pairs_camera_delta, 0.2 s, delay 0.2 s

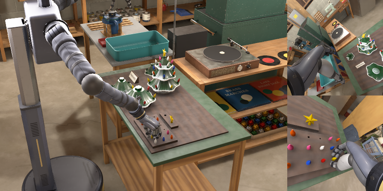R 44 211 1971, 0 85 52, 98 10 -17, 18, tips 15 30 125, 24 63 125, 6 63 125, -10 40 66, -22 39 60. L -142 -544 2315, 0 86 52, -94 19 -30, 96, tips 15 12 123, 21 -106 124, 4 -106 125, -13 -107 122, -28 -104 102. Base. Camera 2037, -1 -86 -52

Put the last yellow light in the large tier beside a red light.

R: position x=-1 y=+1 z=+0 rotation rx=-0.1 ry=+0.0 rz=-0.1 grip=-11 thumb thumb_x=+0 thumb_y=+6 thumb_z=+0 index index_x=+0 index_y=-5 index_z=+0 middle middle_x=+0 middle_y=-5 middle_z=+0 ring ring_x=+0 ring_y=+0 ring_z=+0 little little_x=+1 little_y=+0 little_z=-1 | L: position x=+0 y=+0 z=+0 | base forward=+0 left=+0 turn_left=+0.0
